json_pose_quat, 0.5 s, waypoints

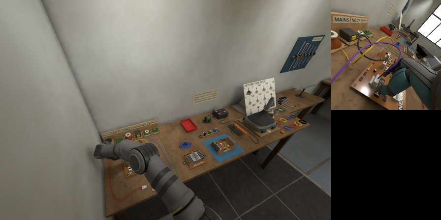R 565 152 810, 23 -1 -97, -8 -100 -1, 17, tips 11 18 105, 13 59 106, 5 37 54. Base. Camera 21 126 1544, 74 -31 -59, -39 -92 0
{"arm": {"position": [0.565, 0.152, 0.810], "rotation": [0.000, 0.992, -0.041, 0.118], "gripper": 0.017, "thumb": [0.011, 0.018, 0.105], "index": [0.013, 0.059, 0.106], "middle": [0.005, 0.037, 0.054]}, "base": [0.000, 0.000, 0.000]}

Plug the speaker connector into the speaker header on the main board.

{"arm": {"position": [0.507, 0.141, 0.848], "rotation": [0.082, 0.976, 0.159, 0.126], "thumb": [0.012, 0.018, 0.104], "index": [0.013, 0.060, 0.106], "middle": [0.005, 0.036, 0.062]}, "base": [0.000, 0.000, -0.001]}
